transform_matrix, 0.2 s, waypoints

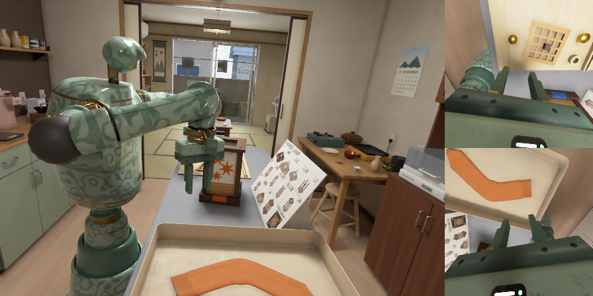R 419 -418 1120, 0 0 -100, -86 -51 0, 40. L 352 323 979, 0 -1 -100, 97 -24 0, 41. Base. Camera 444 -992 1405, 5 95 -30, 100 -2 7
right matrix: 0.513 -0.858 0.000 0.419 -0.858 -0.513 0.002 -0.418 -0.002 -0.001 -1.000 1.120; gripper: 0.040
left matrix: 0.237 0.971 -0.002 0.352 0.971 -0.237 -0.011 0.323 -0.011 0.000 -1.000 0.979; gripper: 0.041
base: 0.000 0.000 0.000

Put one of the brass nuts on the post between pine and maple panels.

right matrix: 0.513 -0.858 -0.001 0.419 -0.858 -0.513 0.001 -0.418 -0.001 0.000 -1.000 1.120
left matrix: 0.250 0.968 0.000 0.339 0.968 -0.250 -0.012 0.360 -0.012 0.003 -1.000 0.938
